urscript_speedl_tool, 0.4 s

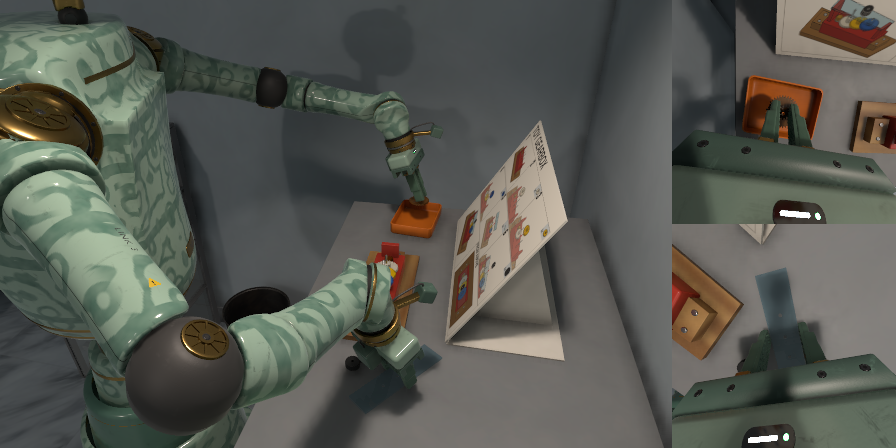R 65 600 547, 26 95 20, 61 0 -79, 39. L 170 542 1035, 34 93 -13, -40 1 -92, 12. Base. Camera 623, -3 51 86, 100 6 0

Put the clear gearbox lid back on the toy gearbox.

speedl(in_tool([0.080, -0.062, -0.093, 0.13, 0.00, -0.37]), a=5) # right
rq_move(187) # right
speedl(in_tool([0.000, 0.000, 0.000, 0.00, 0.00, 0.00]), a=5) # left
rq_move(255) # left
set_base([0.000, 0.000, 0.000])
